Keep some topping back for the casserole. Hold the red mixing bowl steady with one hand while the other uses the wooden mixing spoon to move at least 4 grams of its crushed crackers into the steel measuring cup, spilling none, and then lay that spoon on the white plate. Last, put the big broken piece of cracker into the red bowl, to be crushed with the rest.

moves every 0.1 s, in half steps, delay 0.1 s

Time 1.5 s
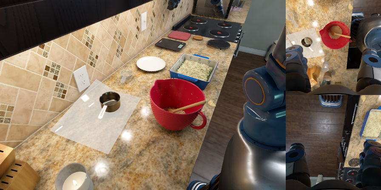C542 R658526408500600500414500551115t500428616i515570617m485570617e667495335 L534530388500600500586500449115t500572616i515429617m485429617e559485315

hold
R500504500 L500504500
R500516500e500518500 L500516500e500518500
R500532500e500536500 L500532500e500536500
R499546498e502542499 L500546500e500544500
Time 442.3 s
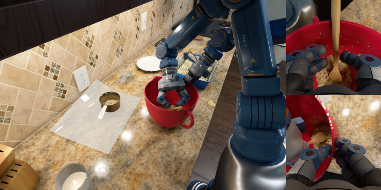C542 R543609396449586494555538574001t500487616i515511620m485511620e619536345 L526613367511566426402497483024t500524608i515477609m485477610e564519381

hold
hold
hold
hold
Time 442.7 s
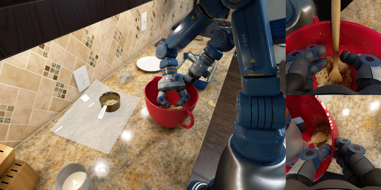C542 R543609396449586494555538574001t500487616i515511620m485511620e619536345 L526613367511566426402497483024t500524608i515477609m485477610e564519381

hold
hold
hold
hold
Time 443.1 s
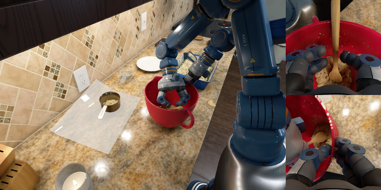C542 R543609396449586494555538574001t500487616i515511620m485511620e619536345 L526613367511566426402497483024t500524608i515477609m485477610e564519381

hold
hold
hold
hold
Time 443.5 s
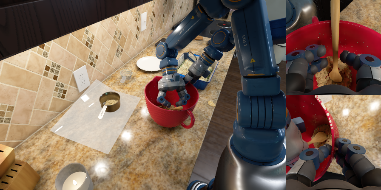C542 R543609396449586494555538574001t500487616i515511620m485511620e619536345 L526613367511566426402497483024t500524608i515477609m485477610e564519381

hold
hold
hold
hold
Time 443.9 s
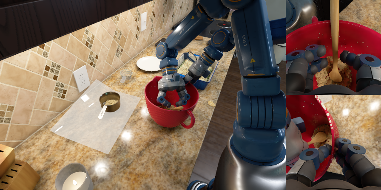C542 R543609396449586494555538574001t500487616i515511620m485511620e619536345 L526613367511566425402497483024t500524608i515477609m485477610e564519381

hold
hold
hold
hold
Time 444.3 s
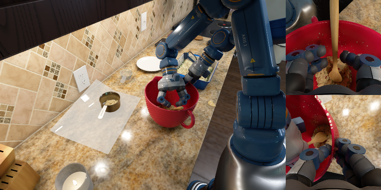C542 R543609396449586494555538574001t500487616i515511620m485511620e619536345 L526613367511566425402497483024t500524608i515477609m485477610e564519381

hold
L497504490496506501500t500499500i500501500m500501500
L494508482491510502500t500498499i500502499m500502499
L496512478491508502500t500499500i500501500m500501500
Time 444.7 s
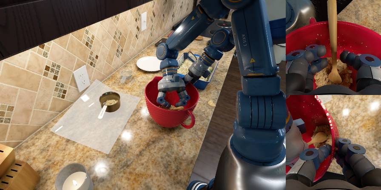C542 R543609396449586494555538574001t500487616i515511620m485511620e619536345 L526614365508564424401496486024t500524608i515478609m485478610e564519381

L498512478494504502500t500498499i500502499m500502499
L499508486t500497499i500503499m500503499
Lt500499500i500501500m500501500
Lt500500501
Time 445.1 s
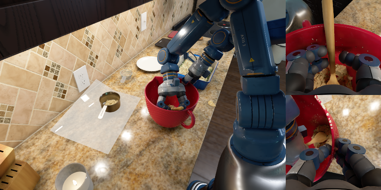C542 R543609396449586494555538574001t500487616i515511620m485511620e619536345 L525616362506561421401494489019t500521607i515480609m485480609e565521384

hold
hold
hold
hold
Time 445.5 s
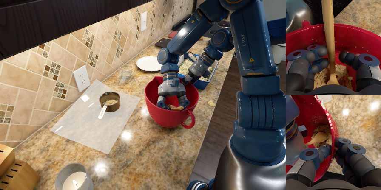C542 R543609396449586494555538574001t500487616i515511620m485511620e619536345 L525616362506561421401494489020t500522608i515480609m485480609e565521384

hold
hold
hold
hold
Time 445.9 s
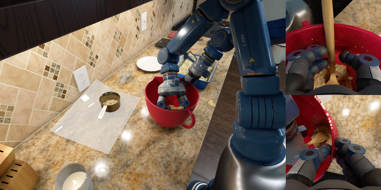C542 R543609396449586494555538574001t500487616i515511620m485511620e619536345 L525616362506561421401494489020t500522608i515480609m485480609e565521384

hold
hold
hold
L502500499t500496500i500503500m500504500
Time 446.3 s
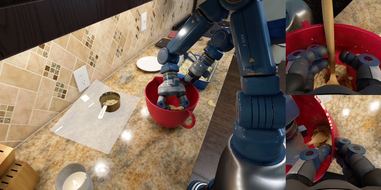C542 R543609396449586494555538574001t500487616i515511620m485511620e619536345 L525616362506561421401494489020t500522608i515480609m485480609e565521384

Lt500495500i500504500m500505500
L502502499t500495500i500505500m500505500
Lt500499499i500501500m500501500
Lt500496498i500503499m500503499
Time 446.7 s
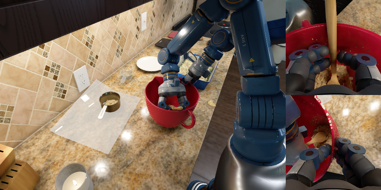C542 R543609396449586494555538574001t500487616i515511620m485511620e619536345 L526616362506561421401494489012t500518608i515483609m485484610e565521384

L500498500t500495497i500503498m500504498
hold
Li500503498
Li500503499
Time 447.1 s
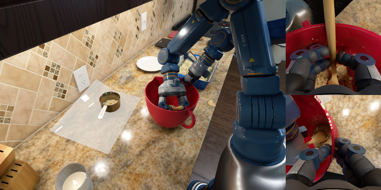C542 R543609396449586494555538574001t500487616i515511620m485511620e619536345 L526616362506561421401494489008t500515607i515484609m485485609e565521384

Lt500498499
Li500502499
hold
hold
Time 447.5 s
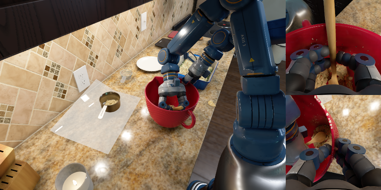C542 R543609396449586494555538574001t500487616i515511620m485511620e619536345 L526616362506561421401494489008t500515607i515484609m485485609e565521384

Lt500499500m500502499
hold
hold
Rm500497499 Li500501499
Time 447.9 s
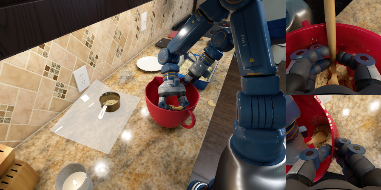C542 R543609396449586494555538574001t500487616i515511620m485511620e619536345 L526616362506561421401494489009t500516607i515484609m485485609e565521384

hold
Lt500499499
hold
hold
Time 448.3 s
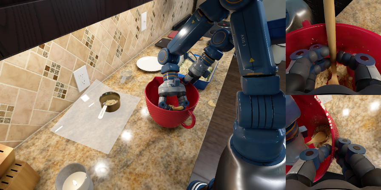C542 R543609396449586494555538574001t500487616i515511620m485511620e619536345 L526616362506561421401494489009t500516607i515484609m485485609e565521384

hold
hold
Lt500498499
hold
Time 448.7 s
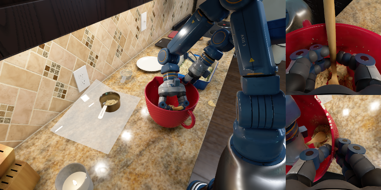C542 R543609396449586494555538574001t500487616i515511620m485511620e619536345 L526616362506561421401494489009t500516607i515484609m485485609e565521384

hold
hold
hold
hold
